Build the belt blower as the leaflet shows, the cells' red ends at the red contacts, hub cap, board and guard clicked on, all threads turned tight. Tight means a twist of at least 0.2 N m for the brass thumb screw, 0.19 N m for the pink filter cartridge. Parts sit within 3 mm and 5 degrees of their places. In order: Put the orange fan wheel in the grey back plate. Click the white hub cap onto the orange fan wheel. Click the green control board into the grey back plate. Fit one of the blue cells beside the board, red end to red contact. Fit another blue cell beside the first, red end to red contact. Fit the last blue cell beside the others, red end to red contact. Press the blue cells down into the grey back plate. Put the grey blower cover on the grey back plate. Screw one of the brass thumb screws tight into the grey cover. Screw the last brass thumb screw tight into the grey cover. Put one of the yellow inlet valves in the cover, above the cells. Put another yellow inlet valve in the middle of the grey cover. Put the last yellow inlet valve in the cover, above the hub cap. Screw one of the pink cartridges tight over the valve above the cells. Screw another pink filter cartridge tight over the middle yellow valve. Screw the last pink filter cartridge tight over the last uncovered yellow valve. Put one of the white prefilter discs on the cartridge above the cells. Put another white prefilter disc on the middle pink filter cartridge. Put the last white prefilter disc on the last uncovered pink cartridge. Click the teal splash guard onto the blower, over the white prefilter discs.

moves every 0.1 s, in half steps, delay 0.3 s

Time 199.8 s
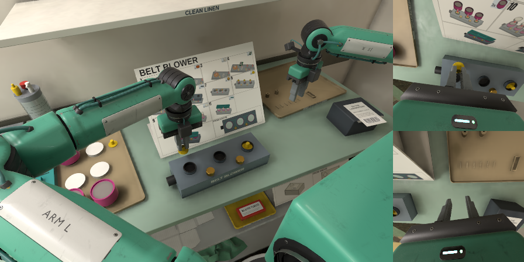C544 R583627418500600500582500557034e673586401 L487632365500600500591500541010e424565298

L550512493
L520506495
hold
hold
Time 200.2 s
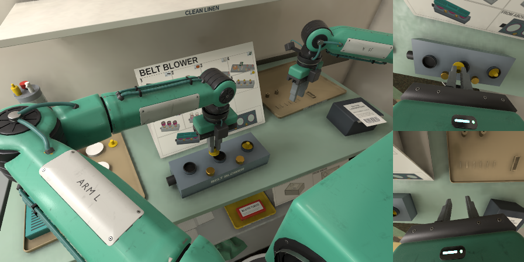C544 R584627418500600500582500557034e673586401 L509633364500600500591500541010e433565312

L499498498
hold
hold
hold
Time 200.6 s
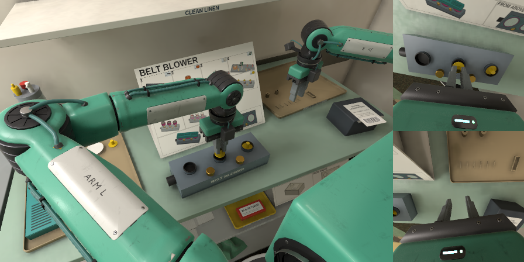C544 R583627418500600500582500557034e673586401 L511634364500600500591500541010e435565314

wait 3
L499502498
L498506496
L498508496
L499510498
L501510497
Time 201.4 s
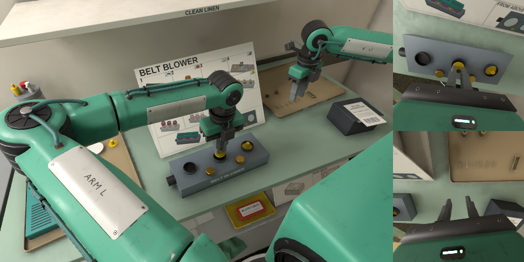C544 R583627418500600500582500557034e673586401 L511634364500600500591500541010e435565314

L501508497
L499508498
L499508498
L499508498
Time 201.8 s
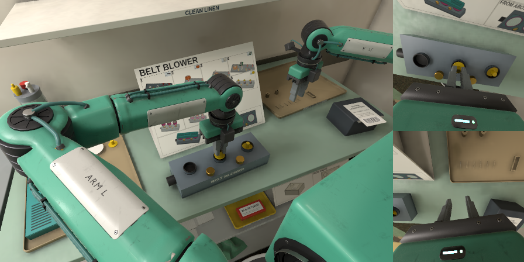C544 R583627418500600500582500557034e673586401 L511637364500600500591500541010e435566314

L500506496
L500504496
hold
hold
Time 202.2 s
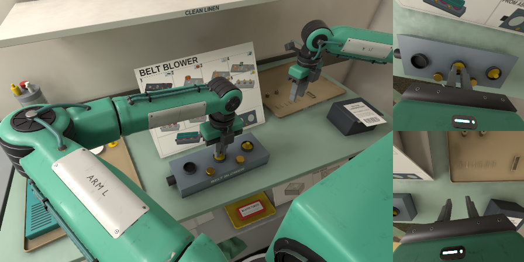C544 R583627418500600500582500557034e673586401 L511639364500600500591500541010e435568314

L499498498
L499498498500500500509
hold
hold
hold
